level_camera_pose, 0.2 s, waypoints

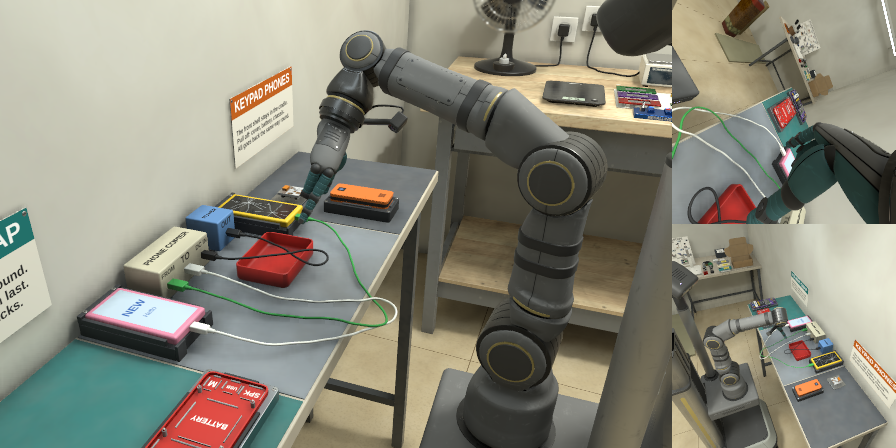R -30 374 782, -30 95 9, -28 0 -96, 61, tips 12 -11 103, 13 88 104, 5 36 62. Base. Camera 1377, 0 46 89, 100 0 0
R492594446470595509472500404061t500500500i500500500m500500500 B500500500

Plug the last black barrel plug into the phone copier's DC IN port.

R493593445471595509472500404060t500501500m500500499
